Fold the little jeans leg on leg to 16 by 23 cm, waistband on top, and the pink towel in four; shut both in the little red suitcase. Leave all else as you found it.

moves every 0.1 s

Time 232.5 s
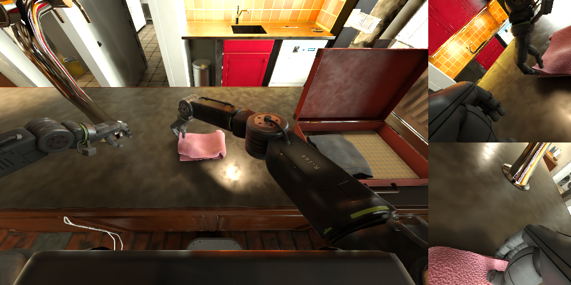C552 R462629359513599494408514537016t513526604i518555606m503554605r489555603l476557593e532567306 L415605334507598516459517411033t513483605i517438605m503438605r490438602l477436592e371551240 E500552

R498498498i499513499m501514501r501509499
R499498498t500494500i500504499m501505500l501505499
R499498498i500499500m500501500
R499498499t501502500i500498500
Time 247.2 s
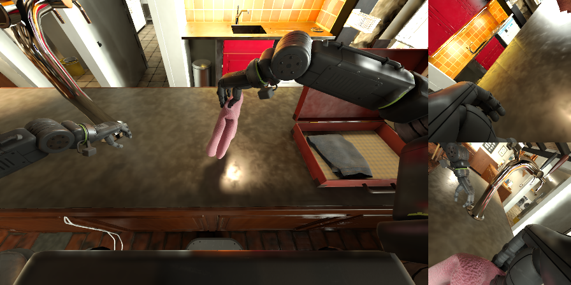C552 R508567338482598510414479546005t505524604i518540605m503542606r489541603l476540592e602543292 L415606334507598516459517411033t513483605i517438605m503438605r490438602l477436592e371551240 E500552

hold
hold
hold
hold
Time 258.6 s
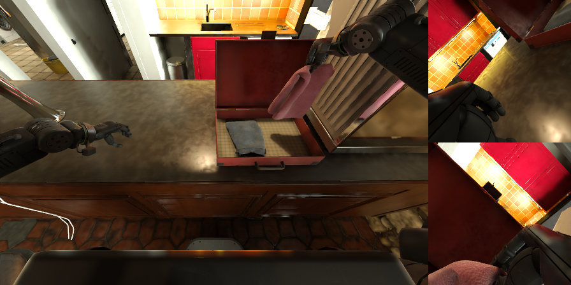C552 R581556376501596529500471596003t501524603i518538604m503542606r488542603l476541592e616541276 L415605334507598516459517411033t513483605i517438605m503438605r490438602l477436592e370551240 E500552

R505502514
R504506513
R503511512
R503517511
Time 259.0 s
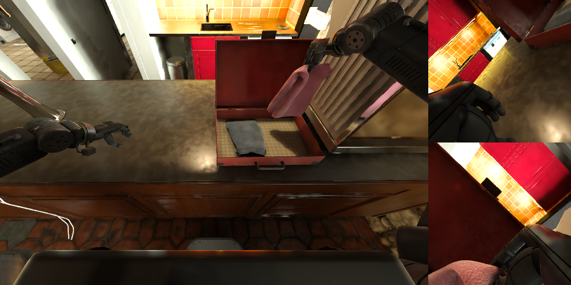C552 R583559381501596529500471596003t501524603i518538604m503542606r488542603l476541592e614541279 L415605334507598516459517411033t513483605i517438605m503438605r490438602l477436592e370551240 E500552

R503521510
R502523510
R502523511
R501522512
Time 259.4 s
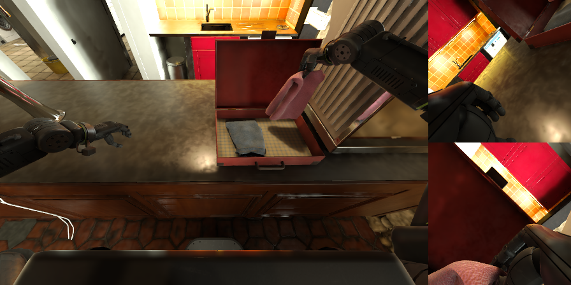C552 R583567385501596529500471596003t501524603i518538604m503542606r488542603l476541592e613544281 L415605334507598516459517411033t513483605i517438605m503438605r490438602l477436592e370551240 E500552

R501519513
R500518514
R500516515
R500514514
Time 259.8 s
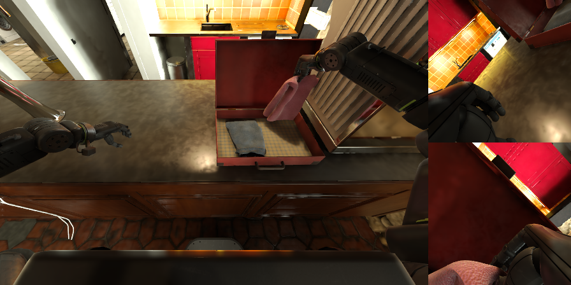C552 R583574390501596529500471596003t501524603i518538604m503542606r488542603l476541592e610546284 L415605334507598516459517411033t513483605i517438605m503438605r490438602l477436592e370551240 E500552

R500511512501500501500
R500509509
R500506507
hold
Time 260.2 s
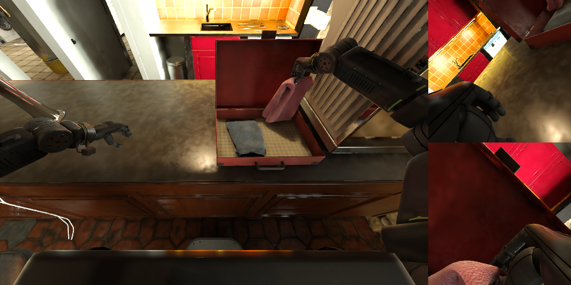C552 R583577394500596529500471596003t501524603i518538604m503542606r488542603l476541592e607548287 L415605334507598516459517411033t513483605i517438605m503438605r490438602l477436592e370551240 E500552

hold
hold
hold
hold
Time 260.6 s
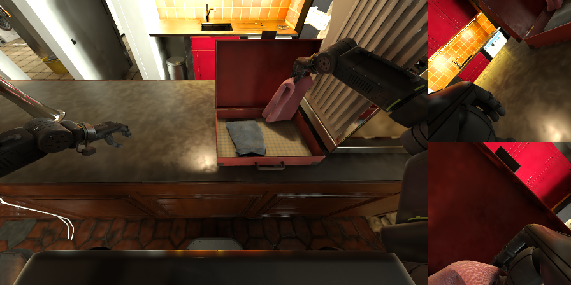C552 R583577394500596529500471596003t501524603i518538604m503542606r488542603l476541592e607548287 L415605334507598516459517411033t513483605i517438605m503438605r490438602l477436592e370551240 E500552

hold
hold
hold
hold
